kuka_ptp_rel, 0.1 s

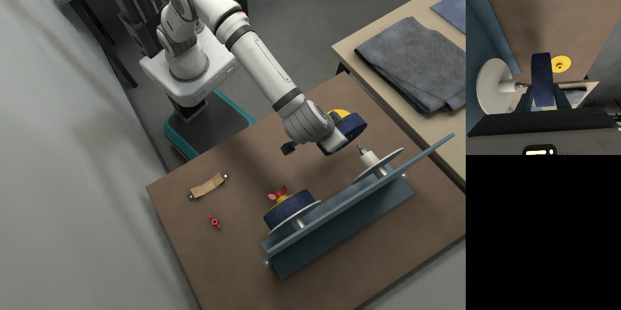R joints 7 33 77 35 69 84, 695 42 1024, 13 53 -84, -97 24 0, 40. Torso joints 420. Camera 804 -323 1729, -34 18 -92, 69 71 -12

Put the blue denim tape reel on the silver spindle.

PTP_REL {A1 -0.03, A2 0.68, A3 -1.24, A4 -0.12, A5 0.42, A6 0.39}
GRIP(0.0)
